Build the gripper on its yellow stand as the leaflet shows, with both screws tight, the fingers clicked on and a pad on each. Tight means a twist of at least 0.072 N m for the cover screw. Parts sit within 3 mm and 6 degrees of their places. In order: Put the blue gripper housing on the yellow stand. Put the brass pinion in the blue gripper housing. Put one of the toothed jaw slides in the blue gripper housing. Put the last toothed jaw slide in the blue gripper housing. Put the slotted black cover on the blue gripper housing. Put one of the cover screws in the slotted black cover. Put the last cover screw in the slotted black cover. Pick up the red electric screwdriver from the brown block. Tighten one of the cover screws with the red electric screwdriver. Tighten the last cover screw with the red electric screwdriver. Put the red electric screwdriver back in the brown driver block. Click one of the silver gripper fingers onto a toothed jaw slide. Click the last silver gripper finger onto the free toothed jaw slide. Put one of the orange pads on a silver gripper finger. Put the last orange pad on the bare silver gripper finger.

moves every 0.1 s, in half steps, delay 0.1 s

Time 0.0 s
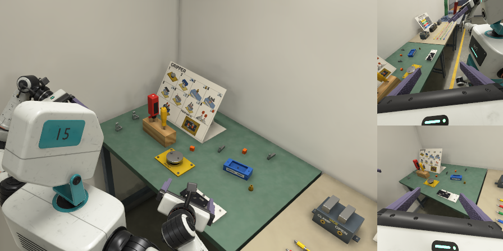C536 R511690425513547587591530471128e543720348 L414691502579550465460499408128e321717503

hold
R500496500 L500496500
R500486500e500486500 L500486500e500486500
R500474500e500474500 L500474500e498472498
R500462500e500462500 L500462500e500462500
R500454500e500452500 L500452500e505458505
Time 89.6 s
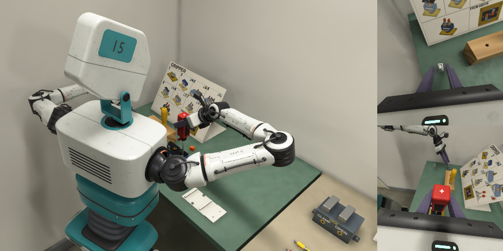C536 R503707538448564557574500568042e576654436 L438754630552580531550500414038e354697553

hold
hold
hold
hold
hold
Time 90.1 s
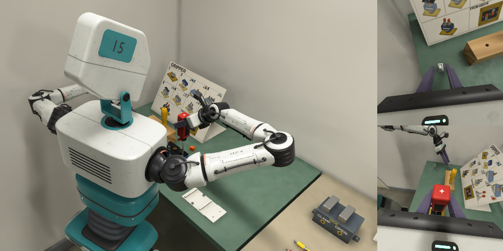C536 R503707539448564557574500568042e576655436 L438754630552580530550500414038e354697553

R502516500
hold
hold
R502518500
hold
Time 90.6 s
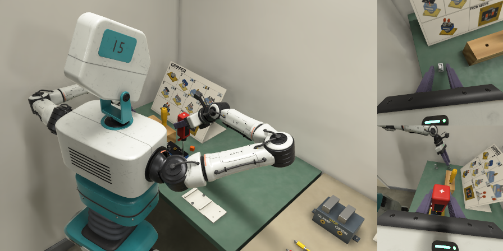C536 R503707538447564556573500568042e576655436 L438754630552580531550500414038e354697553

hold
hold
R504516503
hold
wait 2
R502516500500496500500
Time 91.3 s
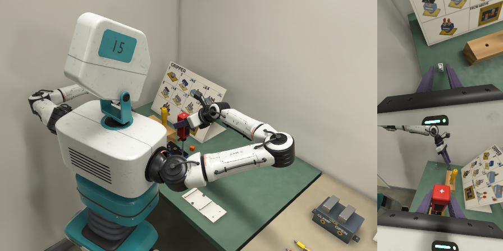C536 R502707538447564556572500569042e576655436 L438754630552580531550500414038e354697553

R500514498500488500500
R500508498500484500500
R498500498500486500500
R498490500
R498480500
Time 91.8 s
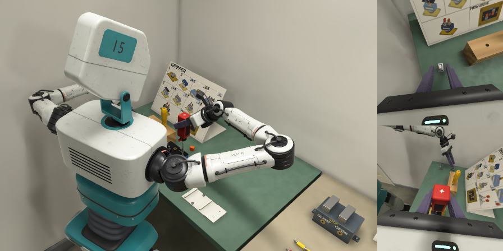C536 R502707538441563550565501576042e577659438 L439754630552580530550500414038e354697553

R497470508
R489468518500502500500
R473476542500506500500
R459484566502512500500
R453488573502514500500e465452575
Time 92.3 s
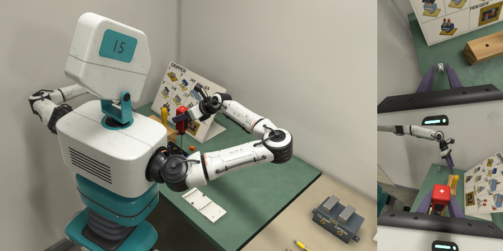C536 R499701543442564551566501575042e575654443 L439754630552580531550500414038e354697553

R458488570500512500500e462454569
R469490554500510500500e467464551
R480494535
R491496517502504500500
hold
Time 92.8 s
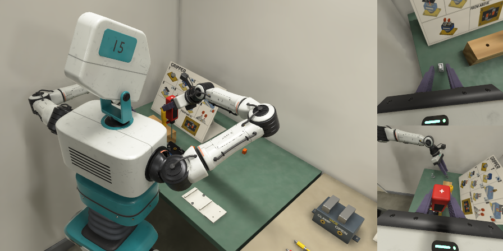C536 R489699559447564556573501568042e567645459 L439754630552580530550500414038e354697553

hold
R492506497
R483518493
R479524492500500498500
R483522493
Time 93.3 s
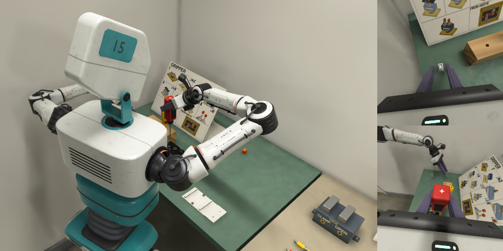C536 R487701559448563557574500567042e565643460 L439754630552580530550500414038e354697553

R491516494
R498510498
R500506500
R500502500
hold
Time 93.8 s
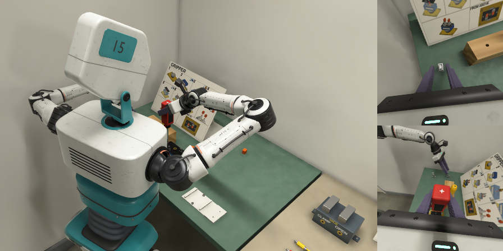C536 R485705558448564557574500567042e564642462 L439754630552580530550500414038e354697553

hold
R500502498
R500506500
R500510500
R500512500
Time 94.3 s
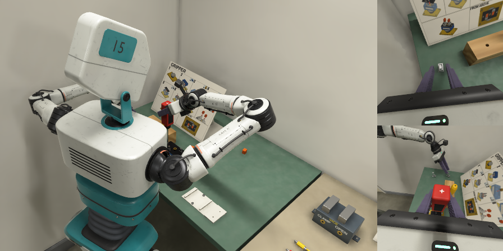C536 R485706558448564557574500567042e564642462 L439754630552580530550500414038e354697553

R500516500
R500518500
hold
R502520500
hold
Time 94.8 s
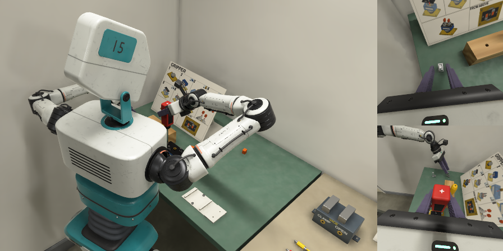C536 R485706558448563557574499567042e564642463 L438754630552580531550500414038e354697553

hold
hold
hold
R500518500
hold
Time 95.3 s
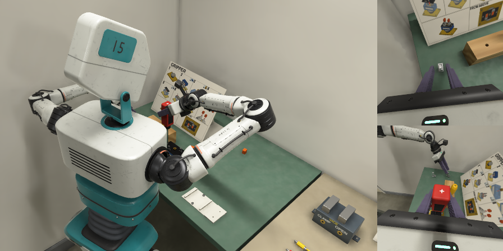C536 R485706558448563557574500567042e564643463 L438754630552580531550500414038e354697553

hold
hold
R502518500
hold
R502518500
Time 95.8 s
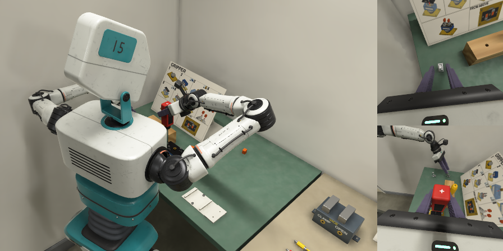C536 R485707558448563557574500567042e564642463 L439754630552580531550500414038e354697553

hold
R500520500
hold
hold
R502518500 L500502502
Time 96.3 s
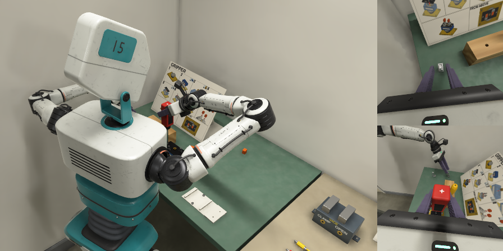C536 R485707558448563557574499567042e564642463 L438754630552580531550500414038e354697553

hold
hold
R500518500
hold
hold
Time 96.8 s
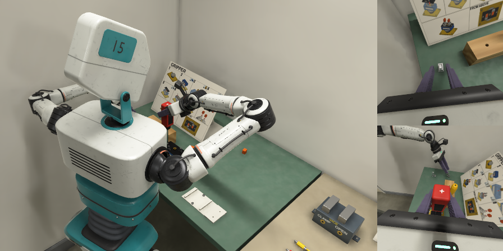C536 R485707558448563557574499567042e564643463 L438754630552580531550500414038e354697553

R502518500
hold
hold
hold
R500518500
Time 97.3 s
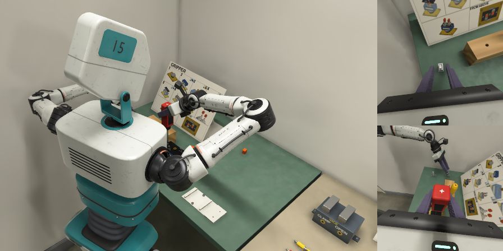C536 R485707558448564557574500568042e564643463 L438754630552580531550500414038e354697553

hold
hold
R502520500
hold
R502518500
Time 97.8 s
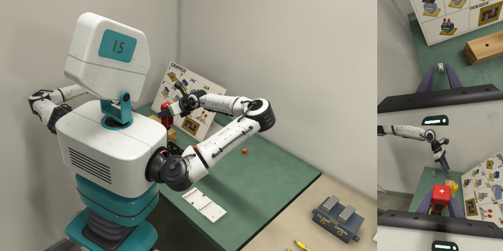C536 R484707558448564557573499568042e564643463 L438754630552580531550500414038e354697553

hold
R504518501500504502500
hold
hold
hold
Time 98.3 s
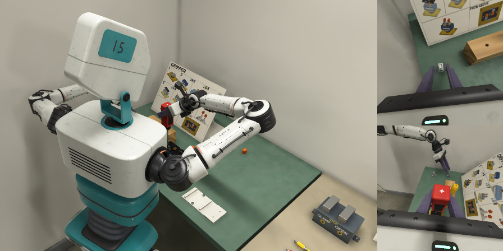C536 R484707558447563557573499569042e565644463 L438754630552580531550500414038e354697553

hold
hold
R502520502500496500500
R500518500500488500500
R500510500502484500500
R500502498502486500500
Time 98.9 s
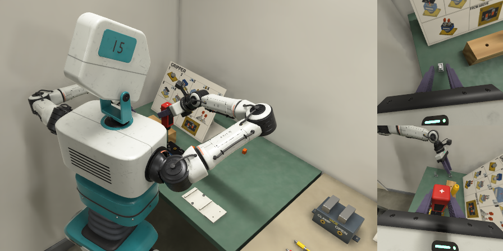C536 R484707558444563554569499573042e566647463 L438754630552580531550500414038e354697553

R500492500
R500482502
R497472506
R490470513
R475480538500502500500
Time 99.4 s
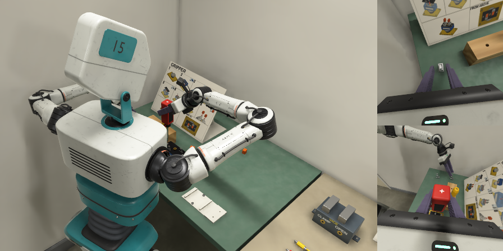C536 R484703558442563552565498576042e567651463 L438754630552580530550500414038e354697553

R461492566500506500500
R450500583500510500500
R446500590500510500500
R448498595500510502500
R453500598502510502500
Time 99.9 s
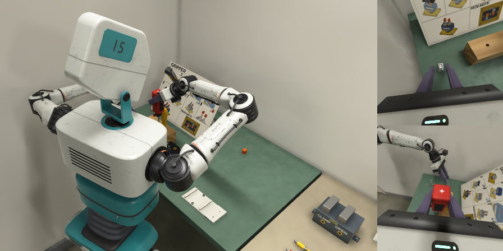C536 R472702578445564554570499572042e555648480 L438754630552580530550500414038e354697553

R469504602502510500500
R487506603502510500500
R509510591
R528514576502504500500
R534512552
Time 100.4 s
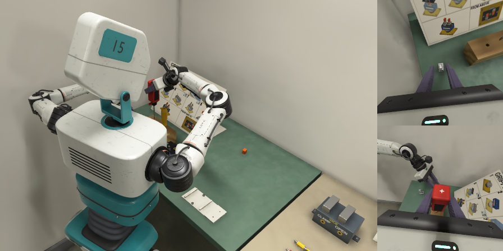C536 R467704605448563558574500567042e537657497 L438754630552580530550500414038e354697553

R529510531
R518504515
hold
hold
hold
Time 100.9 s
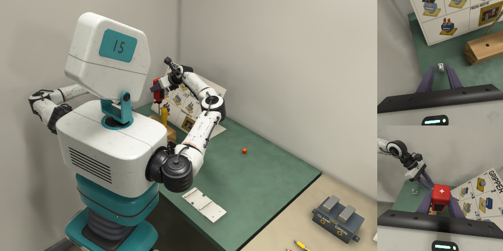C536 R472706611449563558575499566042e533664501 L438754630552580530550500414038e354697553

R489500492
R478502484500502500500
R473504481
R473506481498500500500
R482512487e496488499
